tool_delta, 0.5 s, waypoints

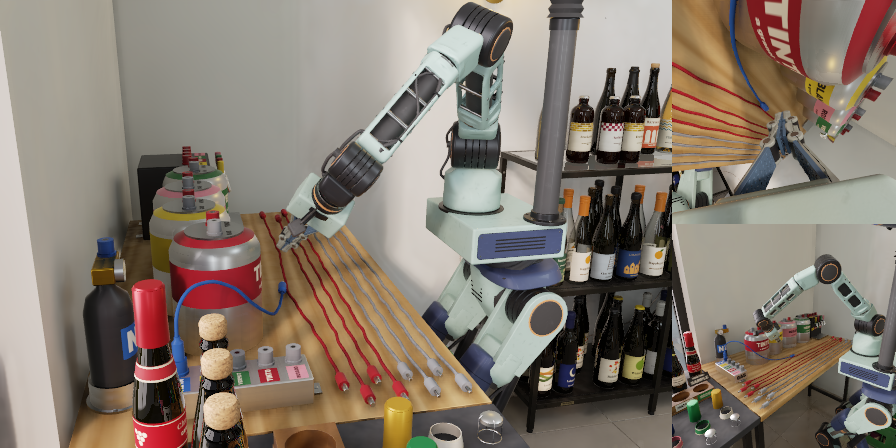R -93 392 1169, -45 64 62, -82 -57 0, 0. Base. Camera 551, 0 29 96, 100 0 0

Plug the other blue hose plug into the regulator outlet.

R493473552500479451530 B500500500
